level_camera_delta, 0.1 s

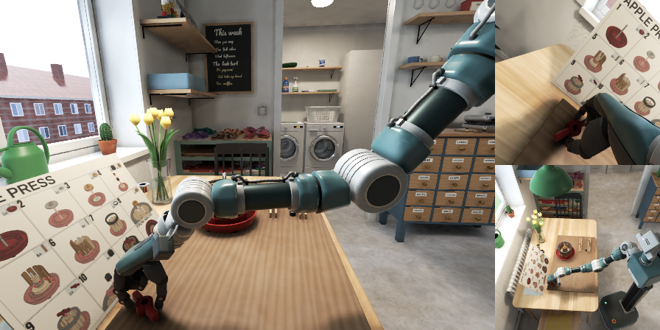R -200 354 370, 0 100 -1, -100 0 2, 25, tips 15 19 125, 16 74 125, 6 43 75, -10 40 66, -21 39 60. Base. Camera 1136, 0 24 97, 100 1 0

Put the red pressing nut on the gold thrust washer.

R500501500500500500501t500500500i500500500m500501500r500500500l500500500 B500500500
